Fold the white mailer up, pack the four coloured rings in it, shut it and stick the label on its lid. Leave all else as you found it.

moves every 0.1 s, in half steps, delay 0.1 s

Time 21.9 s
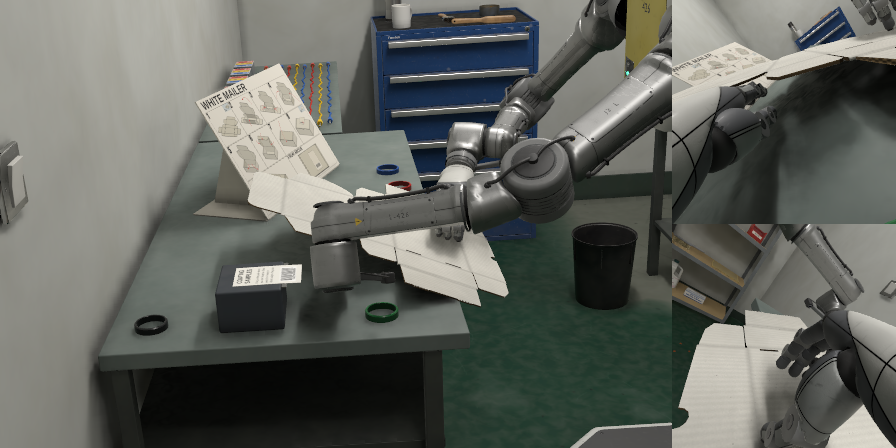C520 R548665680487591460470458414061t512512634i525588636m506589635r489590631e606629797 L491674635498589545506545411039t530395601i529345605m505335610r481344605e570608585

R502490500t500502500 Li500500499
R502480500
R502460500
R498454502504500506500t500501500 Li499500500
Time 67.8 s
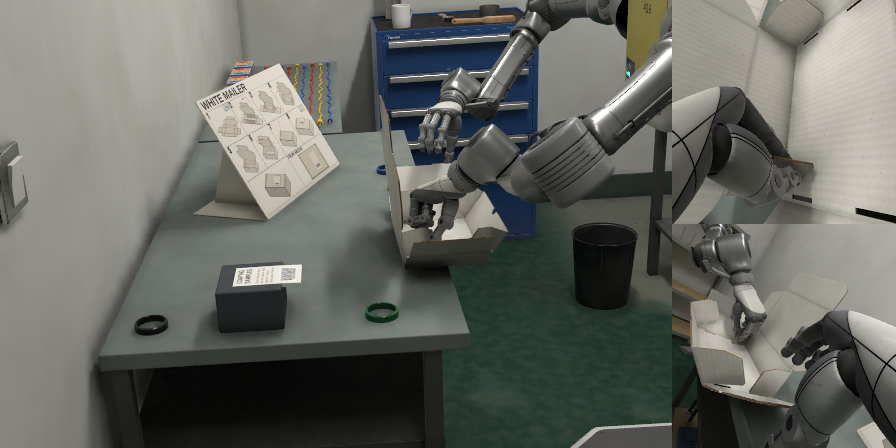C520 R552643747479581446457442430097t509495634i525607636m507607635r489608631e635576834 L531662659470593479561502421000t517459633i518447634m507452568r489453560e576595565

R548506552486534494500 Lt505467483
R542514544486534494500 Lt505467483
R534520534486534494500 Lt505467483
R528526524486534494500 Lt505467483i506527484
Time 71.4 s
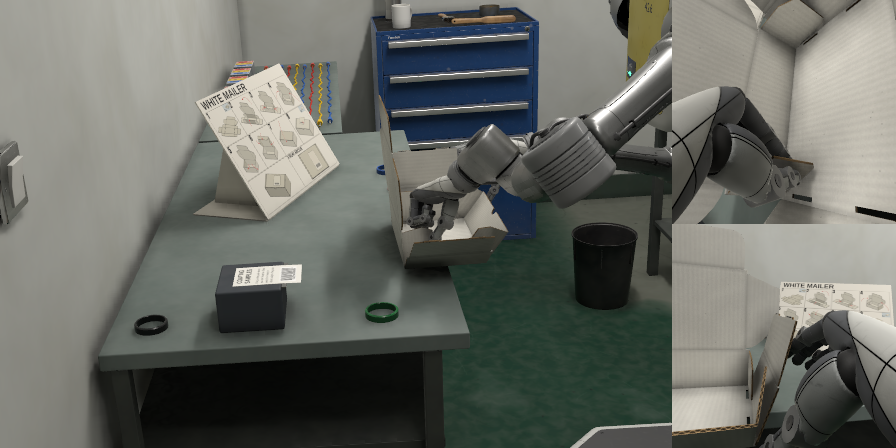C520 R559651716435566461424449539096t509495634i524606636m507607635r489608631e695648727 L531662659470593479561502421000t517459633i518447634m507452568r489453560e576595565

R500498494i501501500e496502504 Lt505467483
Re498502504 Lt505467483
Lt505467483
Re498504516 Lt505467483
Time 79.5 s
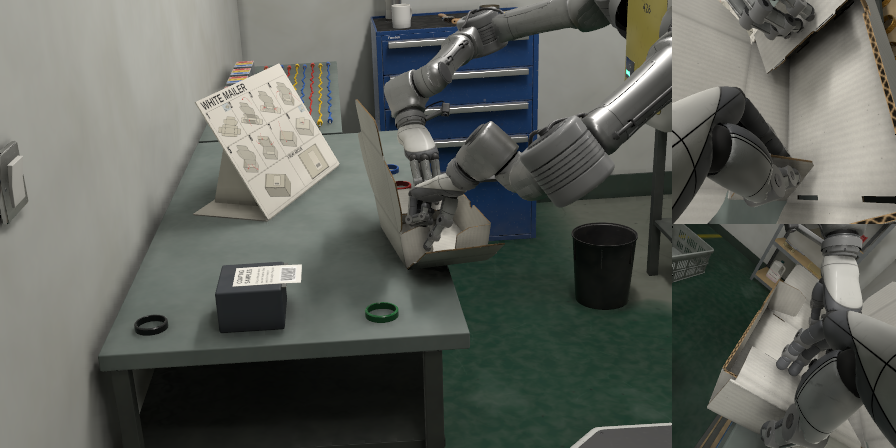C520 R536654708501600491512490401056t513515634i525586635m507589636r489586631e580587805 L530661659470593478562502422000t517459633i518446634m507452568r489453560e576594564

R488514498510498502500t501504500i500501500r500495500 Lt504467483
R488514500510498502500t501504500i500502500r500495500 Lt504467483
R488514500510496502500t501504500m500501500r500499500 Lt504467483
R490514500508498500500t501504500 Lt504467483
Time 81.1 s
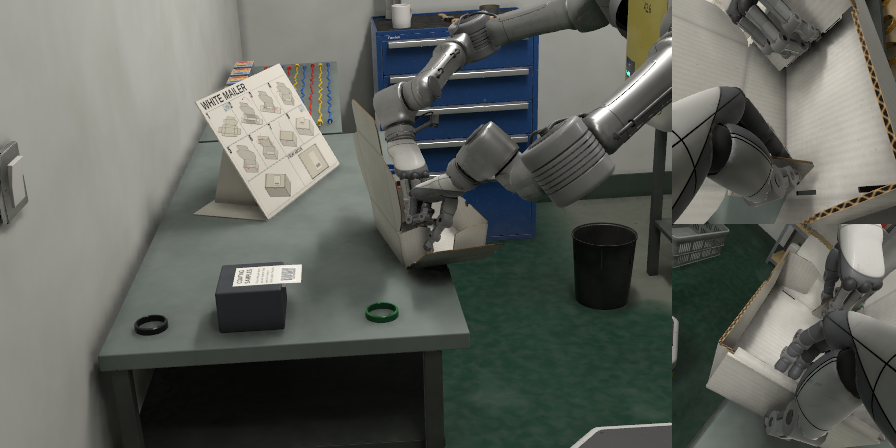C520 R531662708500600500515500401043t514524634i525581635m506584635r489581631e575588800 L530661658470593479562502422000t517459633i518446634m507452568r489453560e576594564

Rt499504499 Lt503467483
Rt499504499 Lt503467483
R500506502t499504499 Lt503467483
R498506502502500500500t499504499 Lt503467483
R496504502502498500500t499504499 Lt503467483
R496504502t499504500 Lt503467483
R496504502500498500500t499504500 Lt503467483
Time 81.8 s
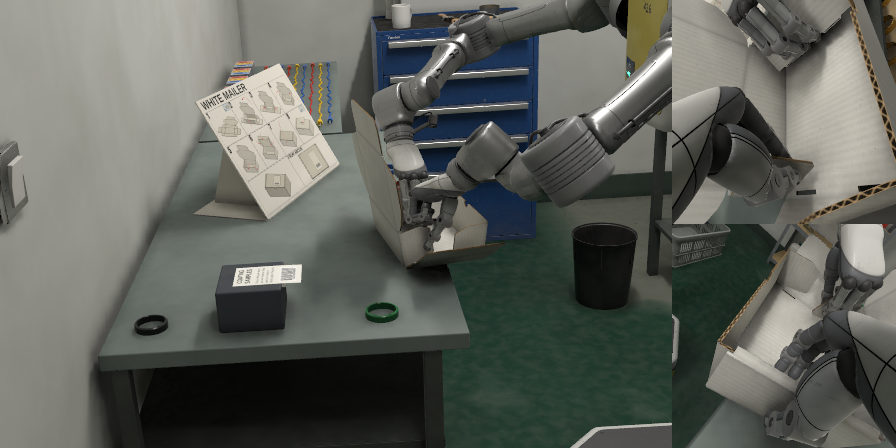C520 R530662709500600500517500401043t514524633i525581635m506584635r489581631e575589799 L530661659470593479562502421000t517459633i518446634m507452568r489453560e576594564

R496504502t499504499i499497500m500499500 Lt503467483
R496504502502498500500t499505499 Lt503467483
R496502500t499505499i499496500m500498500 Lt503467483
R496502500500498500500t499504499 Lt503467483
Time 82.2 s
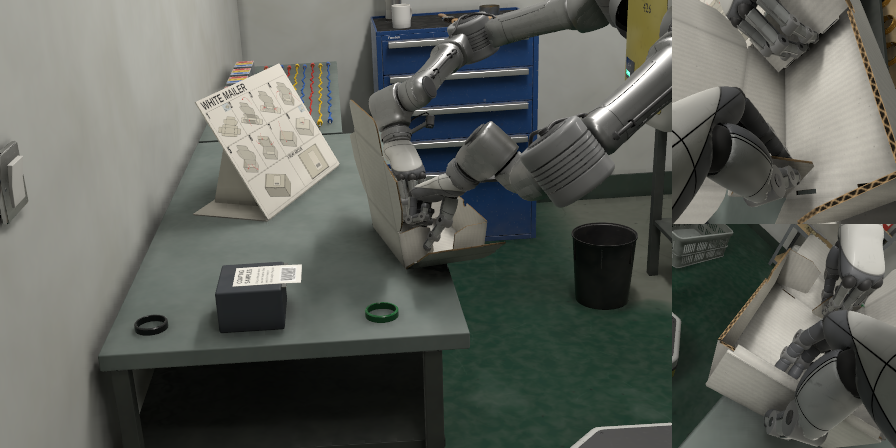C520 R529662709500600500518500402042t514524633i525581635m506584635r489581631e574589798 L530661659470593479562502422000t517459633i518446634m507452568r489453560e576594564

R496502500t499505499r500498500 Lt503467483
R496502500t499506499 Lt503467483
Rt499507499i499496500r500498499 Lt503467483
Rt499509499r499497499 Lt503467483
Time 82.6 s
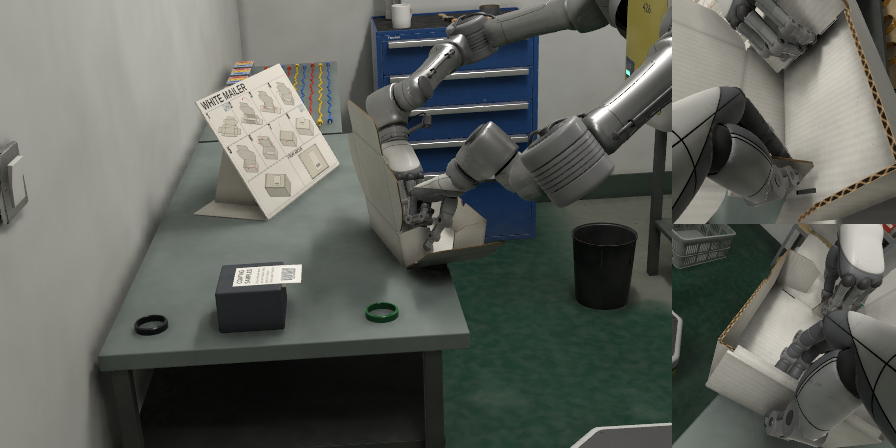C520 R528662709501600500519500402041t514524633i525580635m506583635r489580631e574589798 L530661659470593478562502422000t517459633i518446634m507452568r489453560e576594564

Rt499510499i499495500m500498500 Lt503467483
Rt499511498i500494499r500498500 Lt503467483
Rt499512498i500493499m500497500 Lt503467483
R502500500t499514497i499492499m500496499 Lt503467483
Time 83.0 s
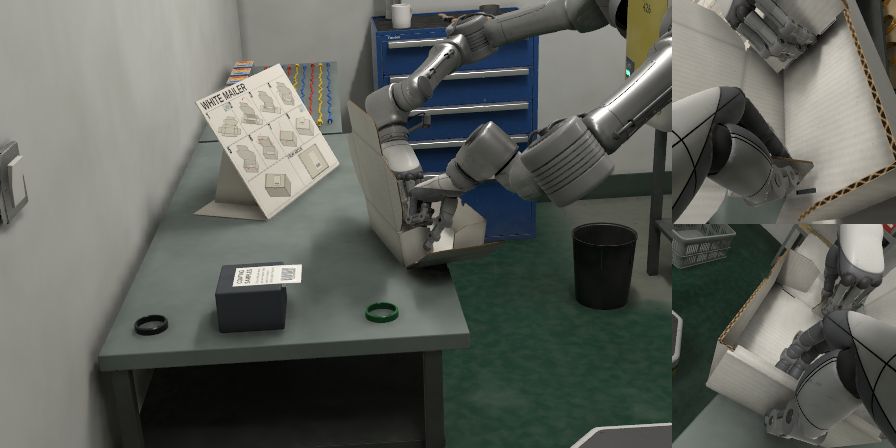C520 R528662709501600500519500402040t514525634i525580635m506582635r489580631e573589798 L530661659470593478562502422000t517459633i518446634m507452568r489453560e576594564

R502498500t499515497i499491499r500497500 Lt503467483
R502496498t499516497i499490499m500496499 Lt503467483
R502494498t499517496i499490498m500496499r500496499 Lt503467483
Rt499519495i499488497m500495499 Lt503467483
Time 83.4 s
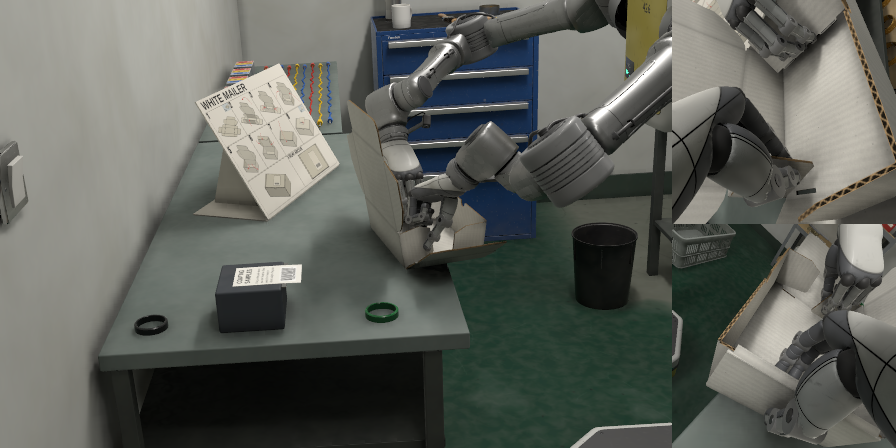C520 R528662709501600500519500402037t515526634i525579636m506581634r489579631e573589798 L530661659470593478562502422000t517459633i518446634m507452568r489453560e576594564

Rt500520494i499487497m500495499r500496499 Lt503467483
Rt500521494m500495499 Lt503467483
Rt500522494 Lt503467483
Rt500523494i498487498m500495499 Lt503467483
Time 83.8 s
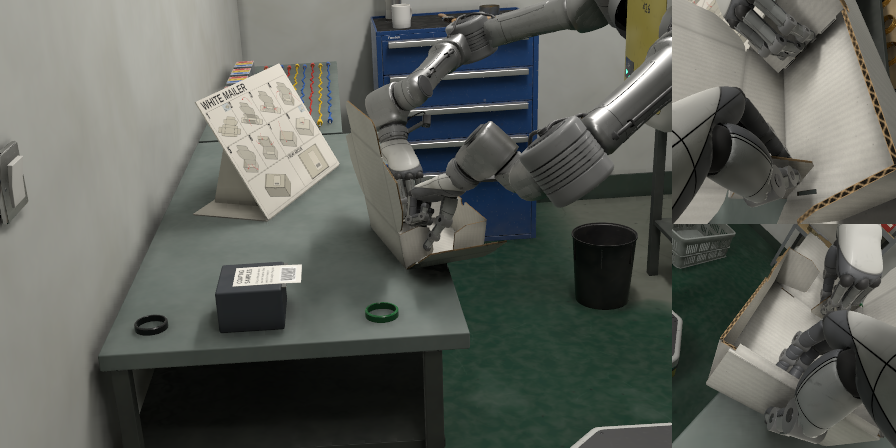C520 R528662709501600500519500402035t515527634i525578635m506579634r489578631e574588798 L530660659470593478562502422000t517459633i518446634m507452568r489453560e576594564

Rt500524493i498486497m500494499 Lt503467483
Rt500524493r500496500 Lt503467483
Rt500525492i499485496m500494498 Lt503467483
Rt500526491i499485496m500493498 Lt503467483
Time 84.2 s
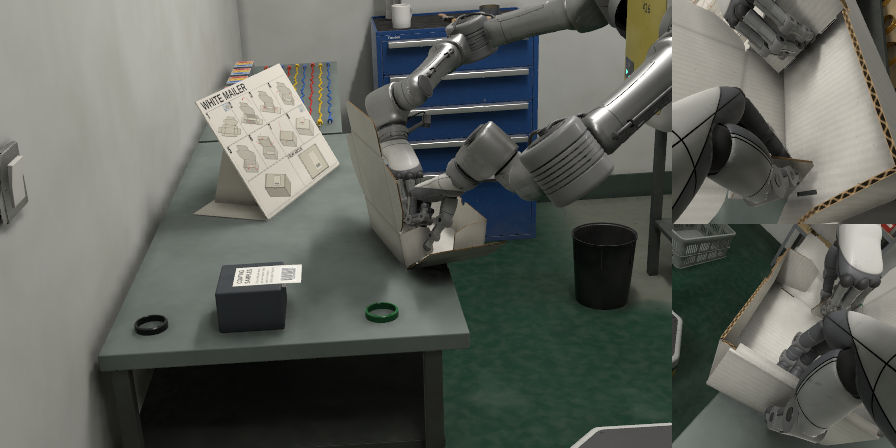C520 R528662709501600500519500402034t515528634i525577635m506579635r489577631e574588798 L530661658470593478562502422000t517459633i518446634m507452568r489453560e576594564

Rt500527491i499484496r500495499 Lt503467483
R500500500t500528490 Lt503467483
R500500500502498500500t500529490i498484496r500495499 Lt503467483
R498502500t500530490i498483496m500493498 Lt503467483
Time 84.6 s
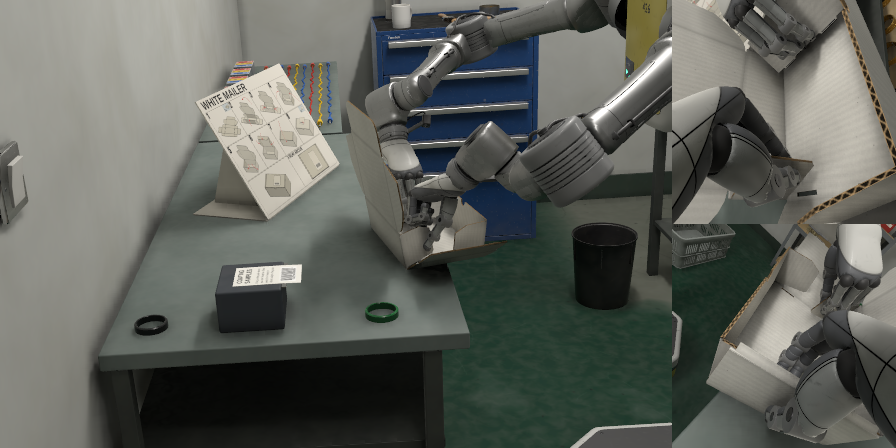C520 R528662709500600500519500402033t515529634i525576635m507578634r489577631e574589798 L530660659470593478562502422000t517459633i518446634m507452568r489453560e576594564

R498502500500498500500t500530489i498482495r500494499 Lt503467483
R498502500500496500500t500531489m500492498 Lt503467483
R498504500t500532488i498482495 Lt503467483
R496504500t500533487i498481494r500494499 Lt503467483
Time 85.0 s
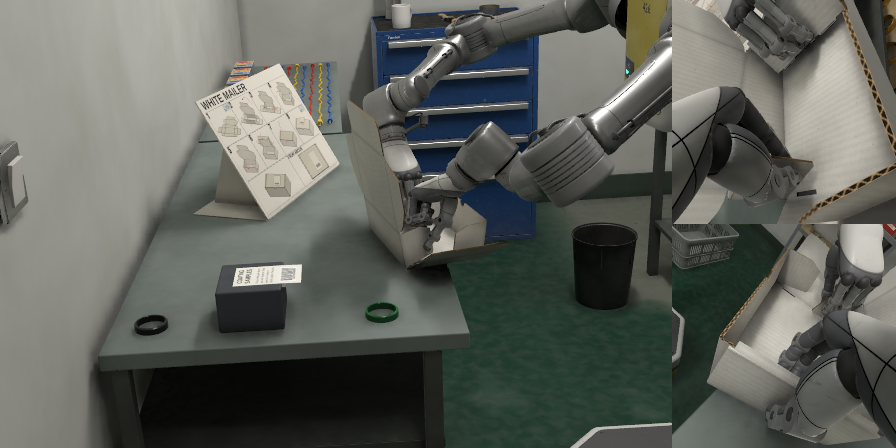C520 R527662709501600500522500402031t515529633i525576635m507578634r489576631e573589797 L530661658470593478562502422000t517459633i518446634m507452568r489453560e576594564

R496506502500498502500t500534486m499492497 Lt503467483
R496508502t500534486i498480494 Lt503467483
R496508502502498500500t500534486m499491497r500493498 Lt503467483
Rt500535485i498479493 Lt503467483
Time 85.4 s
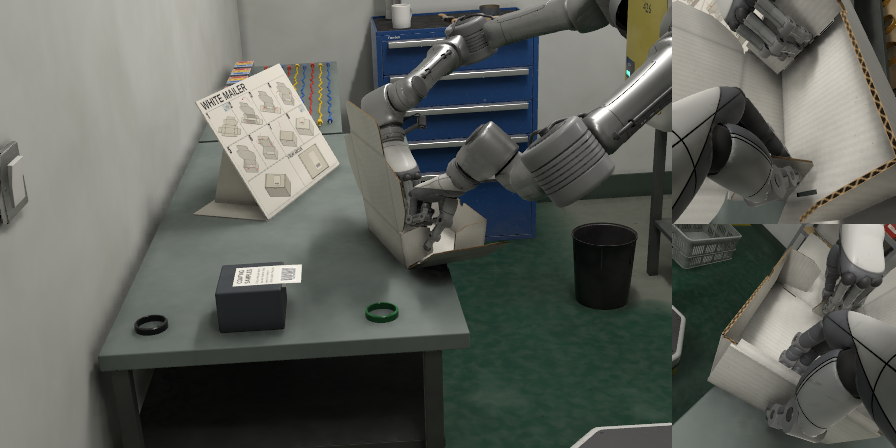C520 R526663709500600499523499403030t515531633i525576635m507577634r489576631e572589796 L530661658470593478562502422000t517459633i518446634m507452568r489453560e576594564

R498508500t500535485i498478493m500490497 Lt503467483
Rt500536485 Lt503467483
Rt500537484i498477493 Lt503467483
Rt500538483 Lt503467483
Rt500539482i497476492 Lt503467483
R500504500t500539483m499489497 Lt503467483
R500502500t500538483 Lt503467483
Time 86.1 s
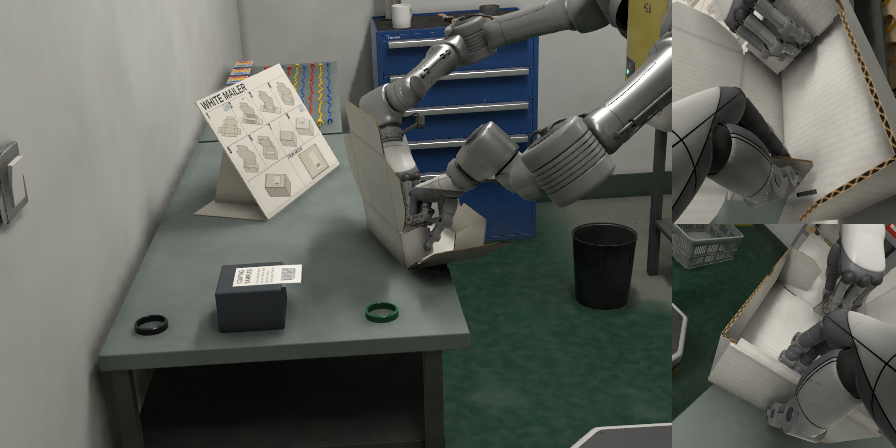C520 R526663709500600500524500403029t515531633i525575635m507577634r490576631e572589796 L530661658470593478562502422000t517459633i518446634m507452568r489453560e576594564

R500498500t500538483 Lt503467483
R500498500500500500500t500539482 Lt503467483
R502498500t500539482 Lt502467483i505527485
Rt500539482 Lt502467483
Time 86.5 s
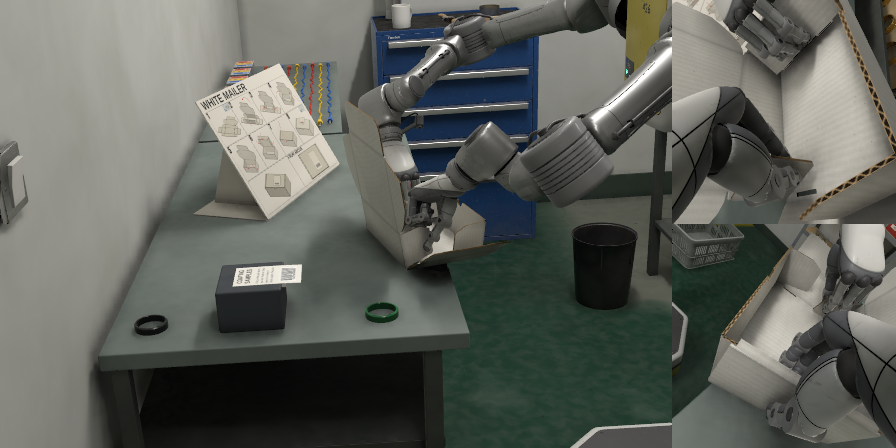C520 R525662709500600500525500403029t515531633i524575635m506577634r489576631e572589796 L530661658470593478562502422000t517459633i518446634m507452568r489453560e576594564

Rt499539482 Lt502467483
Rt499539482 Lt502467483
R502498498t499539482 Lt502467483
Rt499538482 Lt502467483
Rt499538482 Lt502467483
Rt499538482 Lt502467483
Rt498538483m500489496 Lt503467483
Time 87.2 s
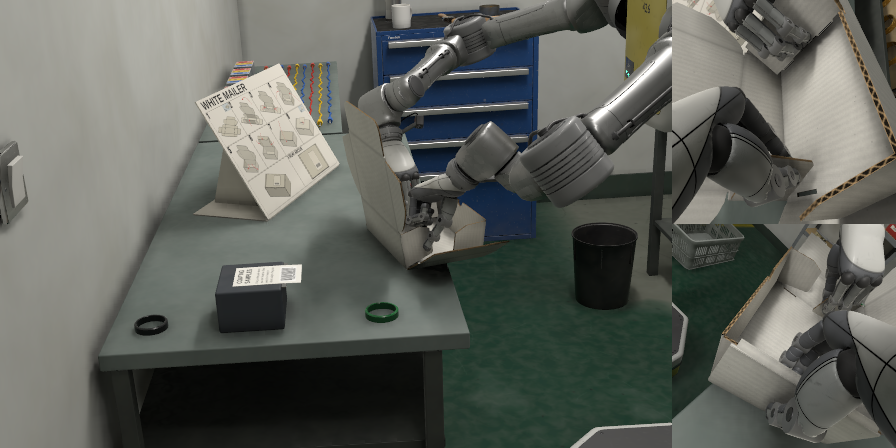C520 R525662709500600500524500403029t515531633i524575635m506577634r489575631e572589796 L530661658470593478562502422000t517458633i519446634m507452568r489453560e576594564

Rt498538483 Lt503467483
Rt501508502i501491501m500491502r499491502 Lt503467483
Rt502513502i502491501r499490501 Lt503467483
Rt502515500 Lt503467483
Rt503518498m501493500r500493498 Lt503467483
Rt503517498i500493499 Lt503467483
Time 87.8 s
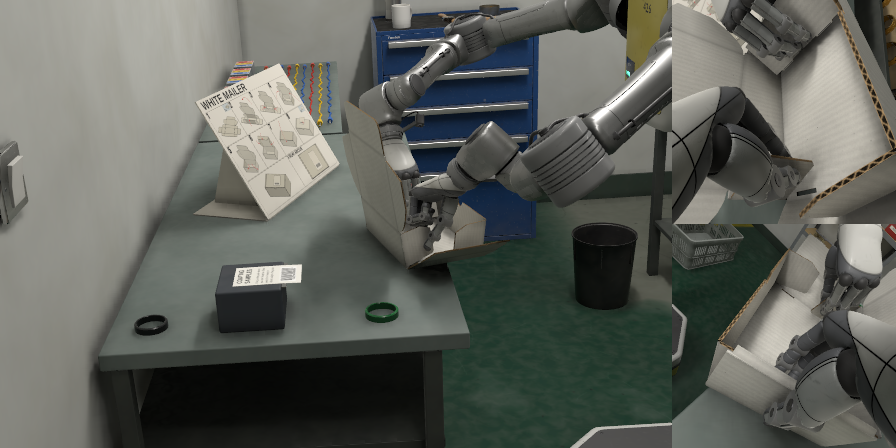C520 R525661709500600500524500403030t514527637i527573637m506574638r488573634e572589796 L531660658470593479562502422000t517458633i519446634m507452568r489453560e576594564

Rm500493500 Lt503467483
Rt504516499i500492500m500492500r500494499 Lt503467483
Lt503467483
Lt503467483
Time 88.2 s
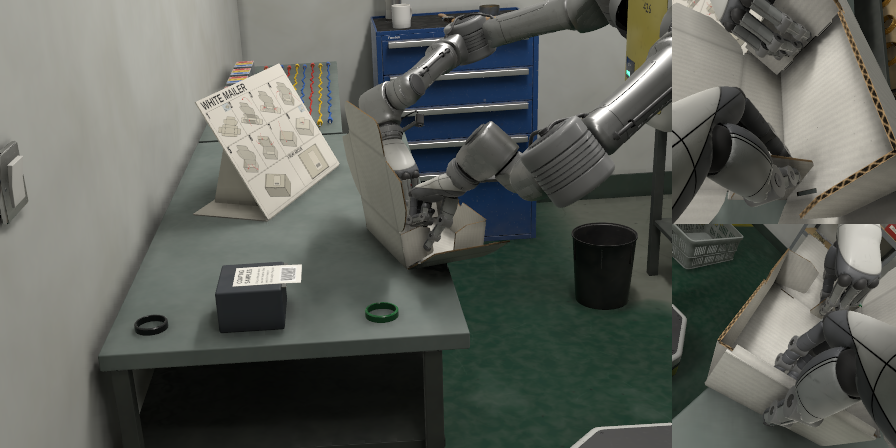C520 R525661709500600500524500403029t514527638i528572638m507573640r489572633e572589796 L531661658470593478562502422000t517458633i519446634m507452568r489453560e576594564

Lt503467483
Lt503467483
Lt503467483
Lt503467483
Rt505537491i495478494m498484494r500492497 L502500500t504460477i507534478
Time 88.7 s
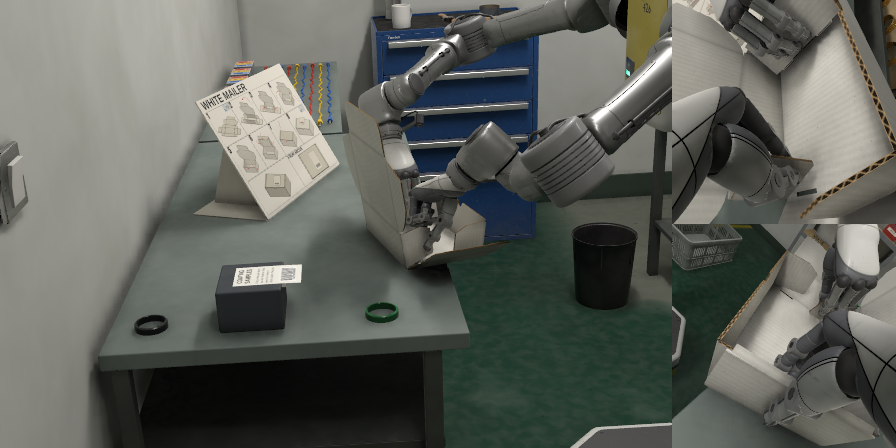C520 R525661709500600499524499403029t514527638i528572639m508573640r489572634e572589796 L530661658470593478562502422000t517458633i519446634m507452568r489453560e576594564

Rt508554480i493469489m498479491r500490496 L502502500t505459475i507535476
Rt511568466i492461483m498474488r500488496 L502506500t505457474i508537475
R504506502t510567466r500490496 L502510500t505457474
R504504500t510565467 L502512500t505458475
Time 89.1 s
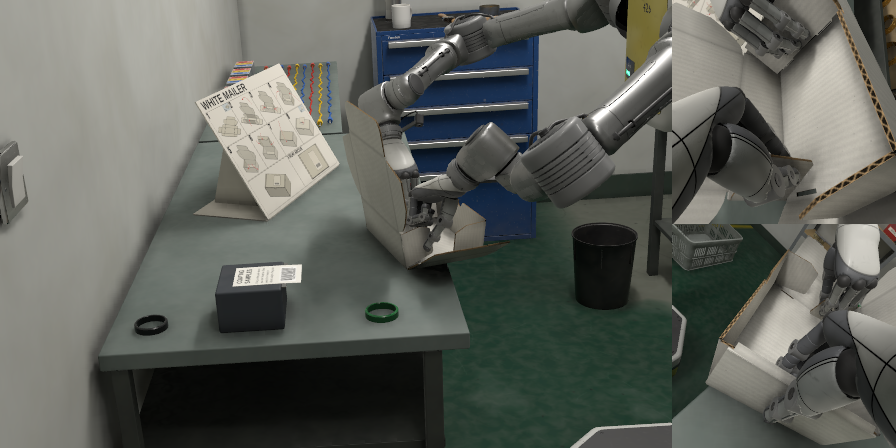C520 R525661709500600499524499403024t515530638i526570638m506571639r489570632e572589796 L530661659470593479562502422000t517458633i519446634m507452568r489453560e576595564

Rt509564467 L502516498t505458475
Rt509564467 L504518498498500498500t505458475
Rt509564467r500491497 Lt505459477i509540473
Rt509564467r500492497 Lt505459477
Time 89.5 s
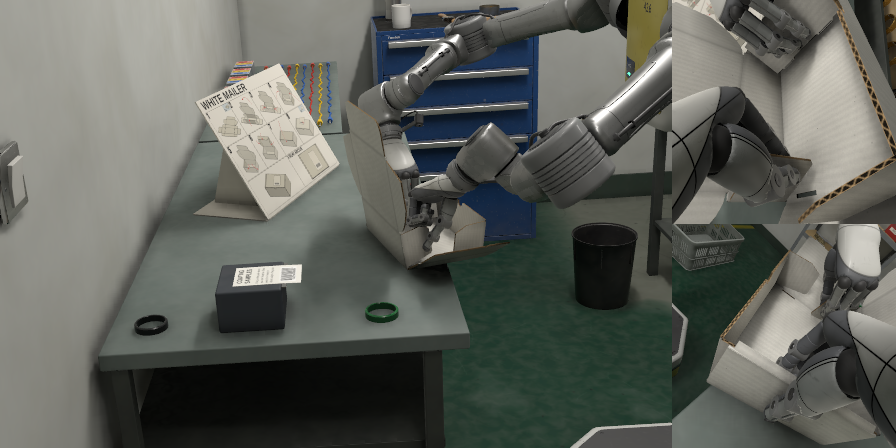C520 R525661709500600499525499403023t515531638i526570638m506571639r488569632e572589796 L530661659470593478562502422000t517458633i518446634m507452568r489453560e576595565

Rt509564467 Lt505459477
Rt509564467 L504518496t505460476
Rt508564467 Lt505460476
Rt508564467 Lt505460476
Rt508564467 Lt505460477
Rt508564467 Lt505460477
Rt508564467 Lt505460477
Rt507564467 Lt505460477
R502504498t503539488i497478493m500486495r500496499 Lt505460477
R502502496t500504500i500498500m500499500r500499500 Lt505460477
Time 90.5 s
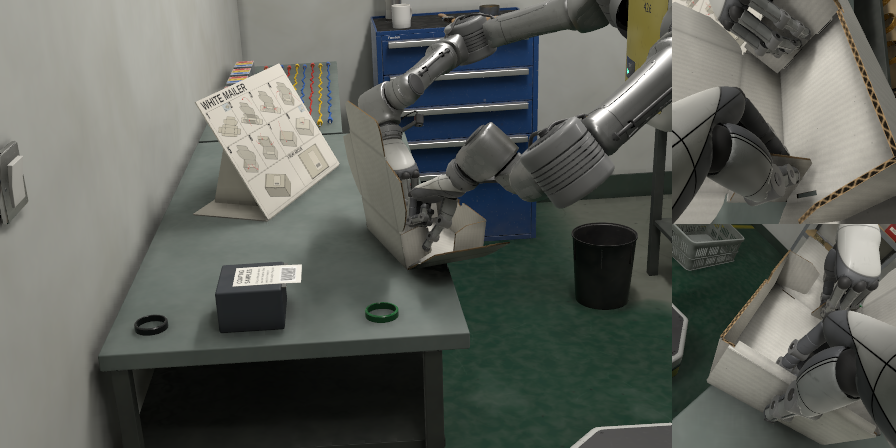C520 R525661709500600499525499403023t515531638i526570638m506571639r488569632e572589796 L530661659470593478562502422000t517457633i518445635m507452568r489453560e576595565

R504500494t500499500i499500500m500501500r500501500 Lt505460477
R504500494i499501500 Lt505460477
R502500494t500502499m500500499r500501500 Lt505460477i509541472
R502498494i500501499m500501499r500501500 Lt505460476
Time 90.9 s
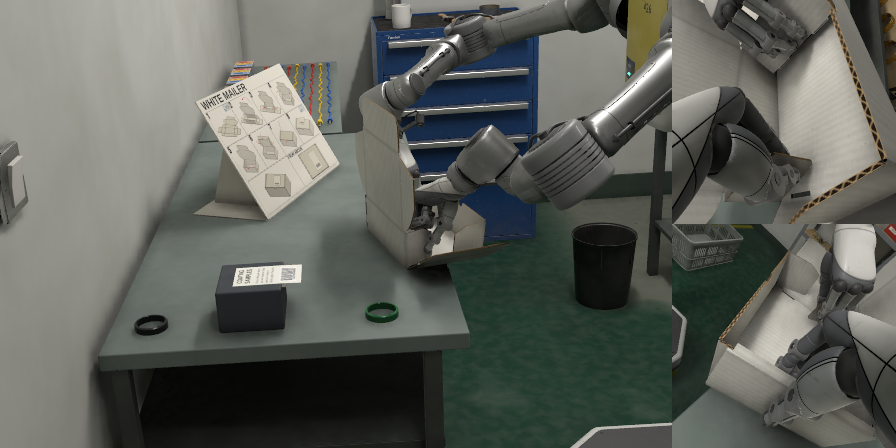C520 R526661709500600500524499403030t514526638i526572639m506573639r488571632e572589796 L531663659470593478562501422000t517457633i518445635m507452568r489453560e576596565

R504496494t500500499i499504499m499504499r500505500 Lt505460476
R504496494t501502497i499502498m500504498r500507499 Lt505460476
R502496496t501504496i499502497m500505497r500509499 Lt505460476
R502496496t501504494i499503496m501505497r500510500 Lt505460476
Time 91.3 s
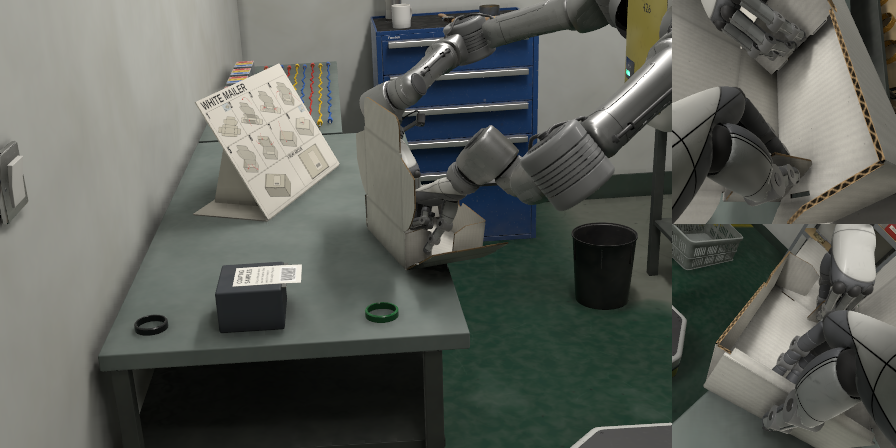C520 R526661708500600500524500403036t514523637i525575637m506576638r488575632e572589795 L531663659470593478562501422000t517457633i518445635m507452568r489453560e576596565

Rt501502495i499506497m500506499r500510500 Lt505460476
R502498498t500499496i499509498m500507500r500510500 Lt505460476
Rt500498498i499509499m500506500r500508500 Lt505460476
Rt500498500i500505500m501500500r501498500 Lt505460476
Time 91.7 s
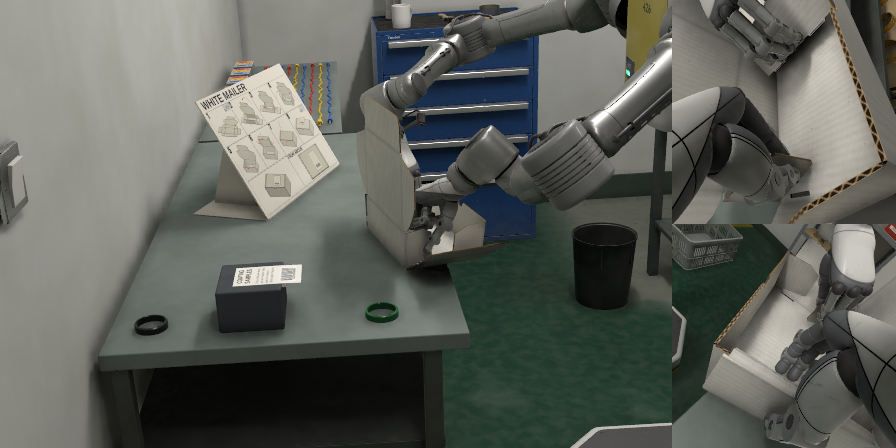C520 R526660707500600500524500403046t514521631i524583633m506585635r488589631e572588795 L531663659470593478562501422000t517457633i518445635m507452568r489453560e576596565

Rt500501502i500500502m500498500r501493500 Lt505460476
Rt501513500i500492501m500495499r500490500 Lt505461478i509539474
R502504500t500507501i500495501m500497499 L500502498t505463480i508538476
R502508502t500506500r500496500 L500500498t505464481i508536477
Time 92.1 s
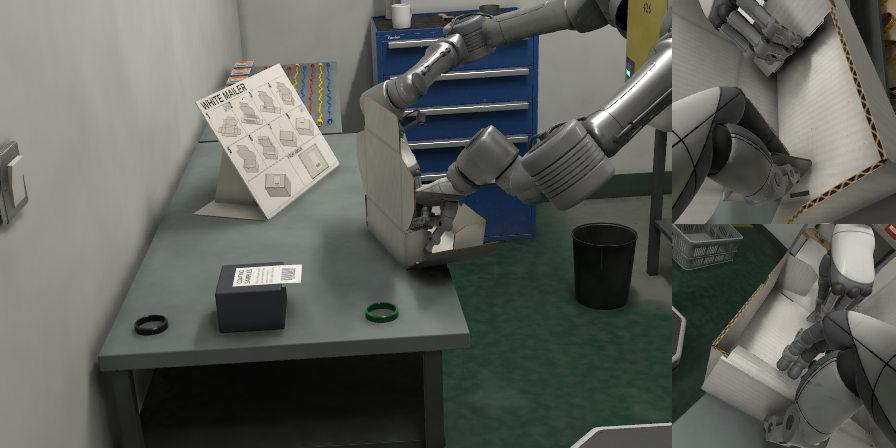C520 R526660707500600500524500403047t514521633i524584635m506585635r489584632e571588795 L531663659470593478562501422000t517457633i518445635m507452568r489453560e576596565

R502510500t500506500i500498500m500498500r500497500 Lt505465482i508535479
R502510500t500507499i500497500m500497500 Lt504465482i507534479
R502508502t500509499i500495500m500497500 Lt504466482i507532480
R502508502t500510499i500495500m500497500r500498499 L502502498t505466483i507532481
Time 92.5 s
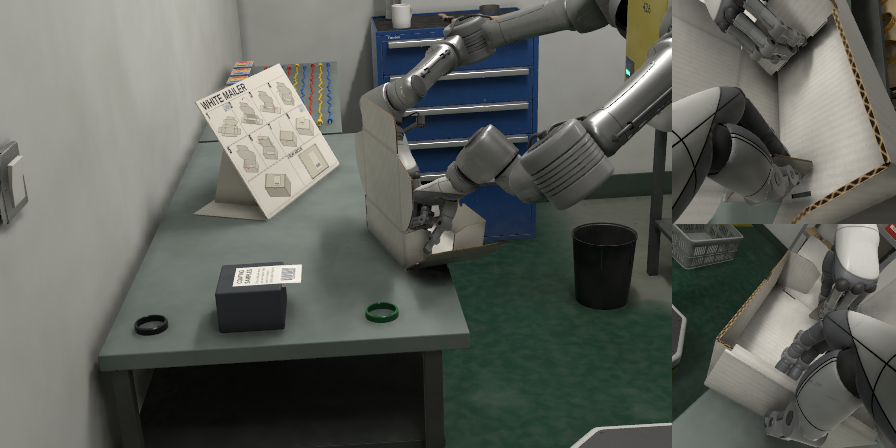C520 R526662708500600500524500403040t514525633i524581635m507581635r489579632e572589795 L530662659470593478562501422000t517459633i518446635m507452568r489453560e576596565

R502508502t500511498i500495499m500497500r500497499 Lt505466482
R502508504t500512498i500494499m500496500 Lt505466482i507531481
R500508504t500513497i500493499m500496500 Lt505466483
R500508504t499513497i500493499m500495499 Lt505466483
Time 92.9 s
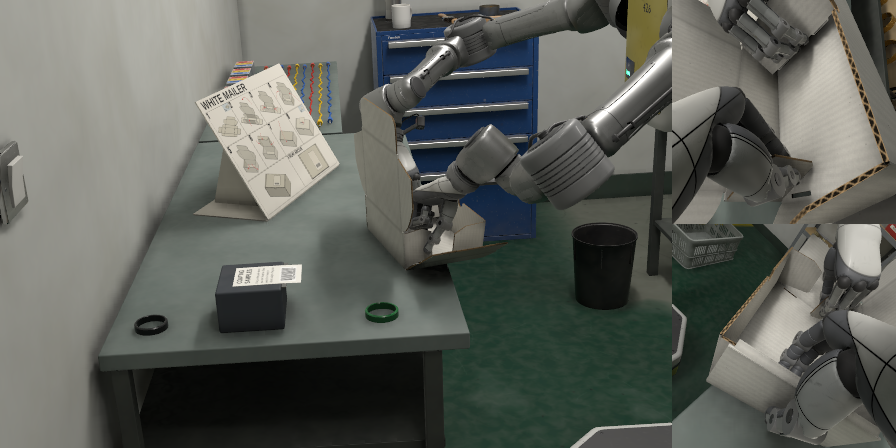C520 R525663709500600500524500403034t515528633i524578635m507579635r489578631e572590795 L530662659470593478562501422000t517459633i518446635m507452568r489453560e576595565

R502508504t499514497i500491499m500495499r500498500 Lt505466483i507531482
R502508506t499515496m500494499 Lt505466483
Rt499516496i499490498r500497500 Lt505466483
R502508506t499517496i499489498m499493499 Lt505466483
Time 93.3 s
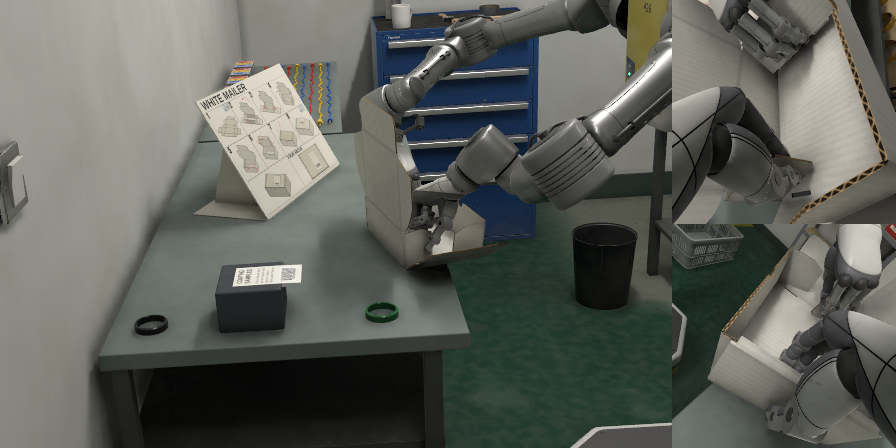C520 R525663709500600500524500403032t515530633i525578635m507579635r489578631e572590796 L531662659470593478562501422000t517459633i518446635m507452568r489453560e576595565

Rt499517495i499488497r500496499 Lt505466483
R500508506t499518495i499487497m500492498 Lt505466483
Rt499519494 Lt505466483
Rt499519494i499486497m500491498 Lt505466483
Rt499520494r500496499 Lt505466483
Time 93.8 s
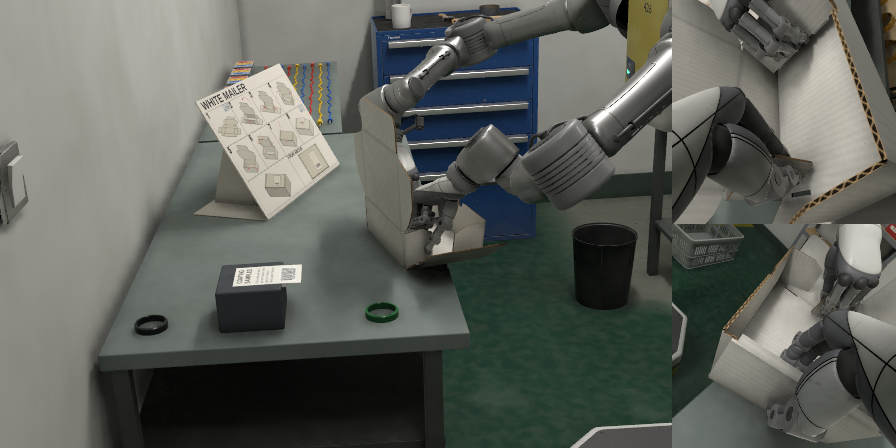C520 R525663709500600500524500403030t516532633i525577635m507578635r489577631e572590796 L531662659470593478562501422000t517459633i518446635m507452568r489453560e576595565

Rt499521493i499485496 Lt505466483
Rt499522492i498484496 Lt504472487i505525486
Rt499523492m499490498r500495499 L502500500t501489496i502510496
R502506504t499524492i498483496 L502498500t500501500i500499500
R502504502t499525491m500490497 L500496500
R502504502t499526490i499482495 L500494500
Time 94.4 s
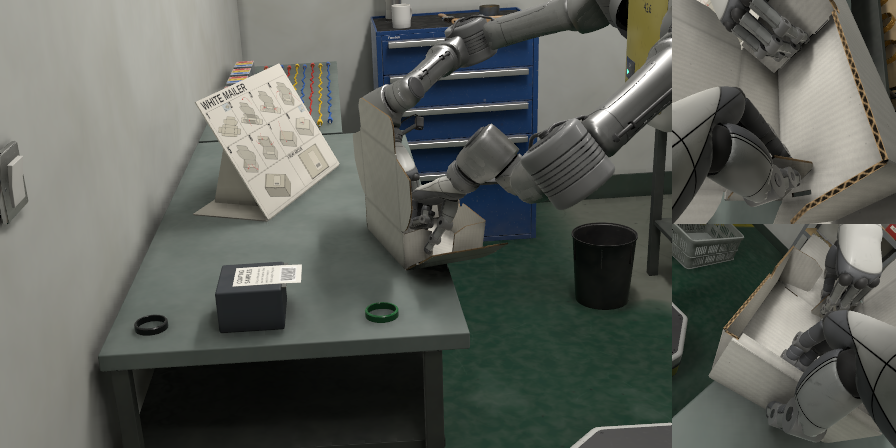C520 R525663709500600500525500403029t516532633i524577635m506578635r489577631e572590796 L531662658470593478562501422000t517461634i518445635m507452568r489453560e576595565

R502502502t499527490i499482495m500489497 L502492500t500500499i500499500
Rt499528489i499481495r500495499 L502492500t500502500i500498500
Rt499529489 L502492502t499505500i499491500m500500502r500501503
Rt499529489 L502488502t498510500i498487500m500500504r500501505
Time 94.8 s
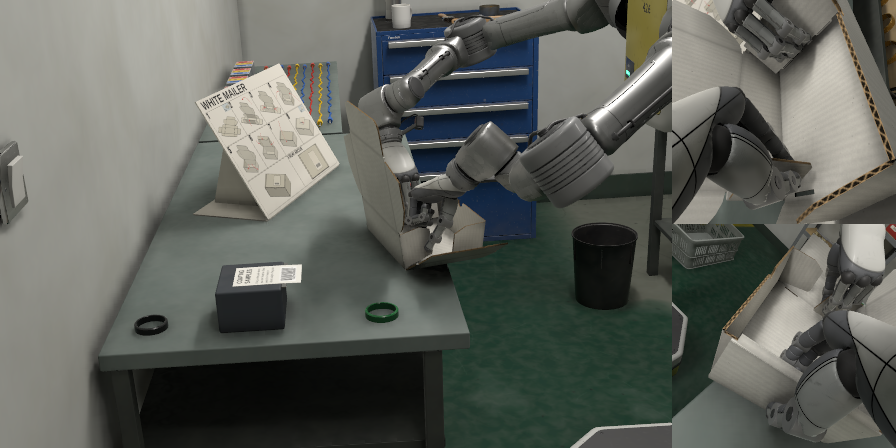C520 R525663709500600500524500403029t516532633i525577635m507578635r489577631e572590796 L530661658471593478562501422000t517462633i518444635m507452568r489453560e576594565

Rt499529489 L504468500t498513500i498486500m500501504r500501506
Rt498529489 L506446500t498511500i499487500m500501508r500501506e488462494
Rt498529489 L506436502t498509500i499488500m500500505r500501505e484452496
R502500502t498529489 L506436502t499508500i500488500m500499504r500502504
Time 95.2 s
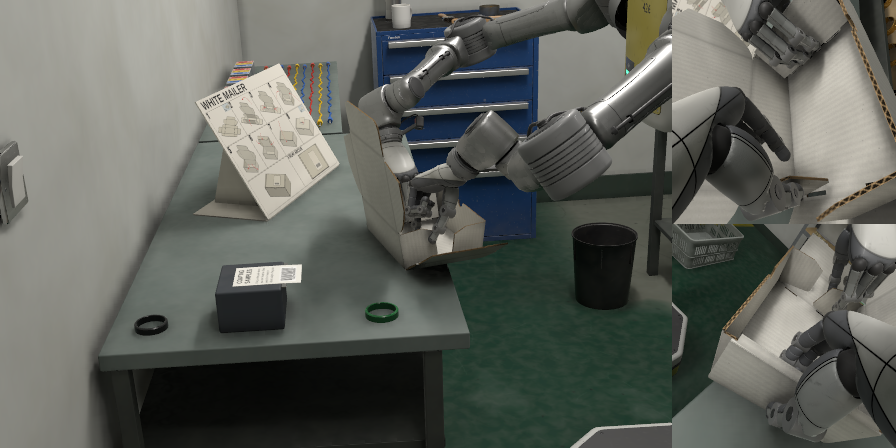C520 R525663709500600500524500403029t516532633i525576635m507577635r489576631e572590796 L531652658470593478562501422021t514476634i516426635m507453575r489455568e574587564

Rt498529488 L504458502t499510500i500489500m500500502
Rt498529488 L504486500t498511500i500489500m500501503
Rt498529488 Lt498510500i500490500m500501503r500500501
Rt498529489 Lt499506500
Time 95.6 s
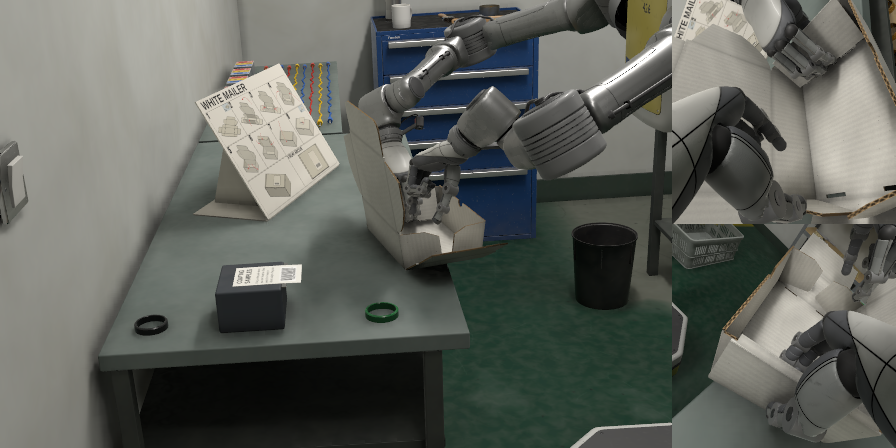C520 R525663709500600500524500403029t516532633i525576635m507577635r489576631e572590796 L532645659471593478562501422040t512488634i516412635m507453579r489456571e573584563

Rt498529489 Lt500502500
Rt497529488 L502498502
R490502500500508500500t497529488 L500486520504506500500
R474502500500516500500t497529488i498481494 L496474542510510502500
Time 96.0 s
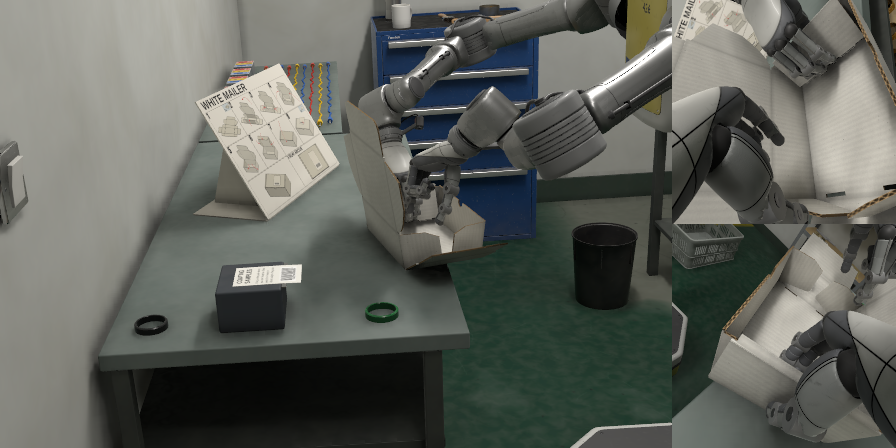C520 R525663709500600500523500403029t516532633i525576635m507577635r489576631e572590796 L532645659471593478562501421046t512492634i516407635m507453580r489456571e572583564

R462502502502522500500t497529488e490498488 L494472554512514502500
R460502502502522500500t497529488e490496488 L496478558514516502500
R460502502500522500500t497529489e492500488 L496482558516518502500
R464502502500522502500t497529489r501495500 L496486554516518502500
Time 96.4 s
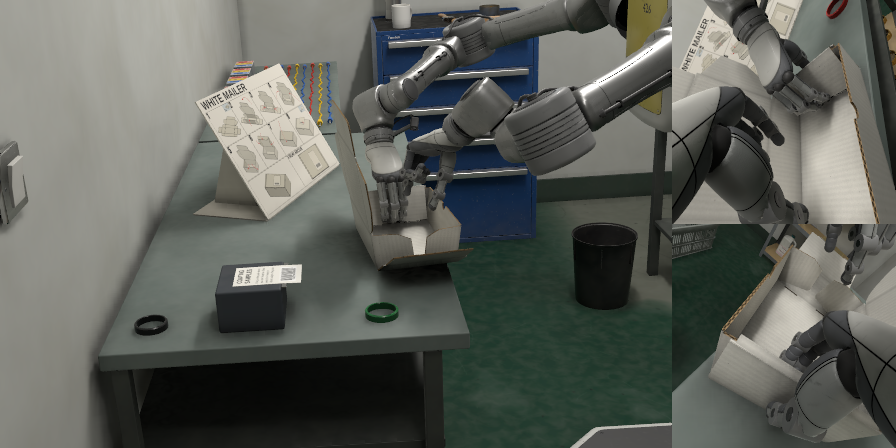C520 R518663709501600500510500401028t516532632i525576635m507577635r489576631e571589794 L530640670468594489554508416045t512492634i516407635m507453580r489456571e570584567

R476502502500516502500t497529488 L496492554516518502500
Rt496529488 L496496554516518502500
Rt496529488r500494499 L492498552516518502500
Rt496529488i498482495 L490500550516518502500e492514522
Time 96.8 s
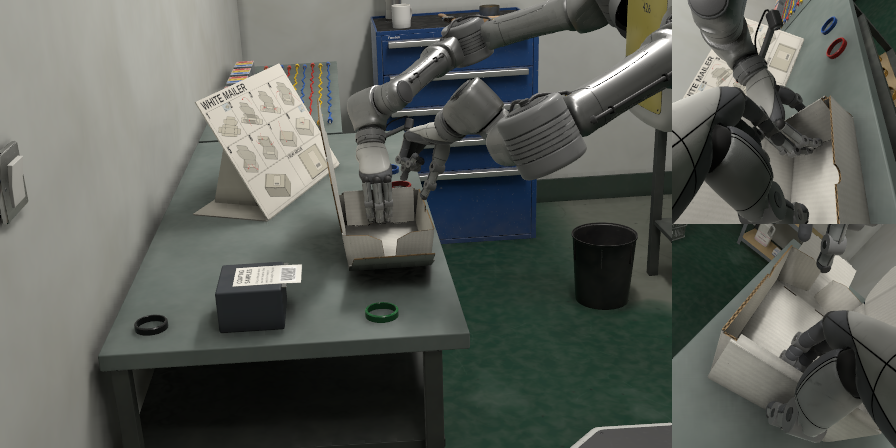C520 R513663710500600500500500400028t516532632i525576635m507577635r490576632e570589793 L528638685466594506540520411045t512492634i516407635m507453580r489456571e568588573

Rt496529488 L490502552516518502500
Rt496529488 L490502552516518502500
Rt496529488 L490504550516518502500
Rt496529488 L490508550516518502500
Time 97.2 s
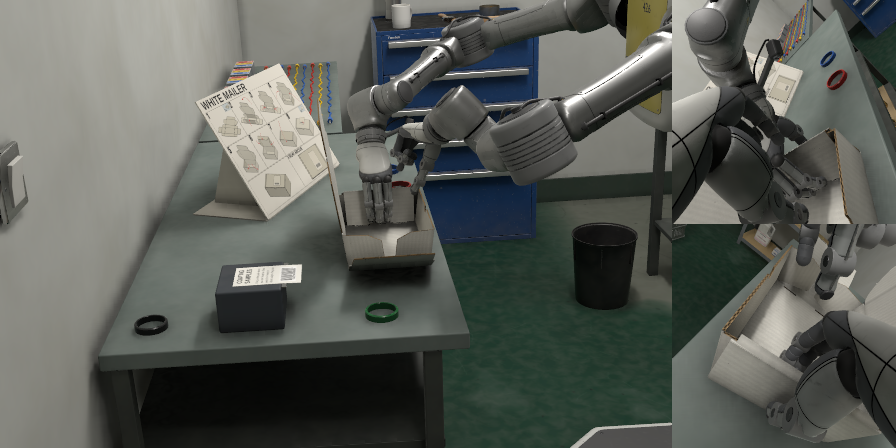C520 R513663710500600500500500400028t516532632i525576635m507577635r489576632e571589793 L526639696467592519529530409045t512492634i516407635m507453580r489456571e566590577

Rt496529488 L492514548516518502500
Rt496529488 L496520544516516502500
Rt495529488 L502530538516516502500
Rt495529488 L508538532514518502500
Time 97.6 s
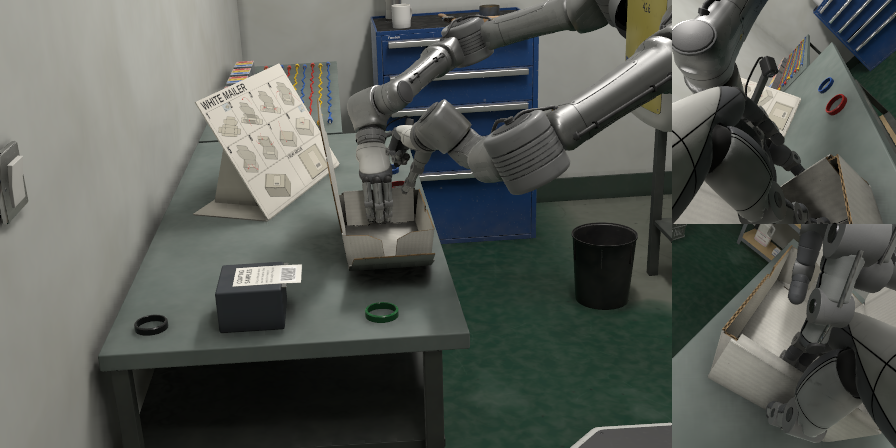C520 R513663710500600500500500400028t516532632i525576635m507577635r489576632e571589793 L524642707469589534516540410045t512492634i516407635m507453580r489456571e565596583

Rt495529488 L508530518510512502500
Rt495529488
Rt495529488
Rt495529488 L502498500
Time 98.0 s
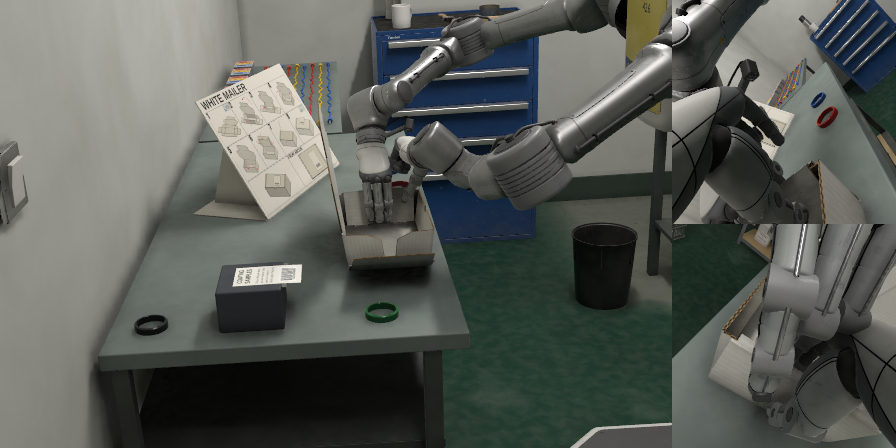C520 R513663710500600500500500400028t516532632i525576635m507577635r489576632e570589793 L525647712471586543508547412045t512492634i516407635m507453580r489456571e567603586

Rt494527489i498483495m499491497 L502500500
Rt493522492i498487497m500493498r500495499 L502508500500512500500
Rt492517494i499489497m500494498 L504516500500526500500
Rt492515495i499490498m500495499r500496499 L502524498500526500500
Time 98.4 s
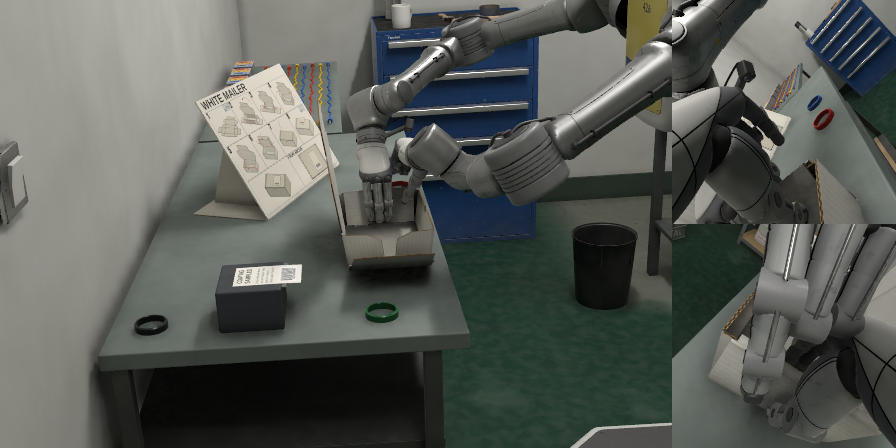C520 R513663710500600500500500400029t516532632i525576635m507577635r489576632e571589793 L525649712475585546499547412045t512492634i516407635m507453580r489456571e564598587

Rt493513496i499491498m500496499 L502528498500520498500
Rt493512496i499492498r500497500 L502526498500512498500
Rt493512497i499493498m500497499r500498500 L502522498
Rt494511497 L504520500
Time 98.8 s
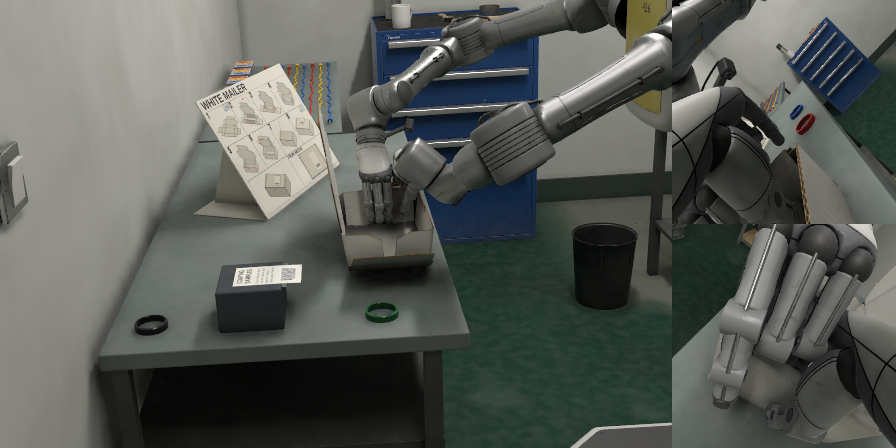C520 R513663709500600499500499400030t515530632i525576635m508577635r489576632e570589793 L526655712481586548491547412045t512492634i516407635m507453580r489456571e561594590

Rt494511497i499494498 L502518500
Rt494512497i500493499m499496499 L500516498
Rt494511497 L502520498
Rt494511497 L502522500
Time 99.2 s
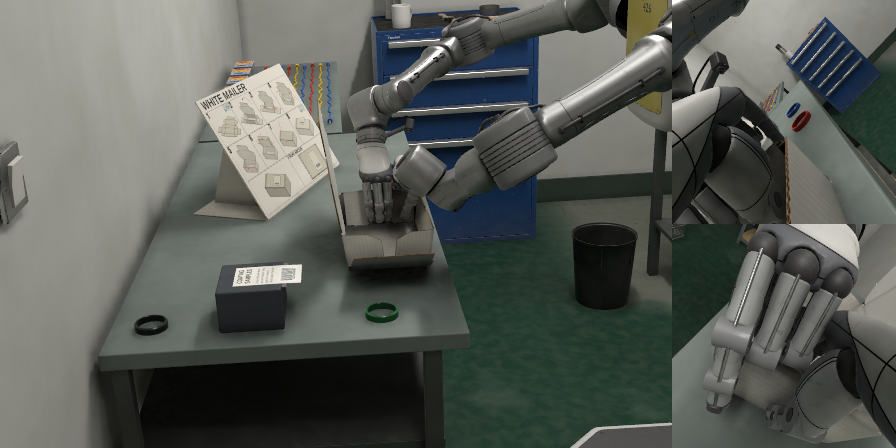C520 R513663709500600500500500400030t515530633i525576635m507577635r489576632e570589793 L526657712480585549491548413046t512492634i516407635m507452579r489456571e562596590

Rt494511497
Rt494511497
Rt494511497
Rt494511498 Lm499502502
Rt494511498
Rt494513496i499492498r500497499 Lm499503502
Rt497527490i498485496m500492498r500495499 L500522502m500503502
Rt500541481i497476492m500487496r500493498 L498526502
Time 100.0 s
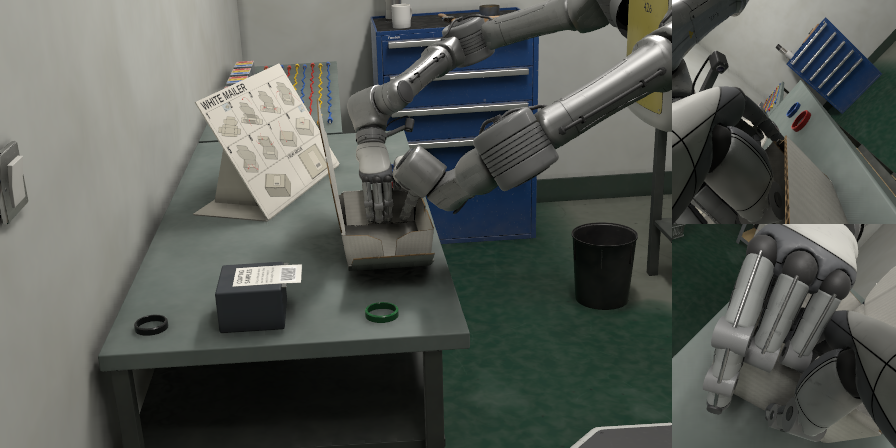C520 R513663709500600500500500400029t515531633i525575635m507577635r489576632e570589793 L526658712480585549491548413046t512492634i516407635m506452578r489456571e562596591

R502504502t500541481i498476492m500487496 L496528502m500503503
R502502502t500540481i498476492m499487496r500493499
R502502502t500539481m499487496 Lm500503504
Rt499539481
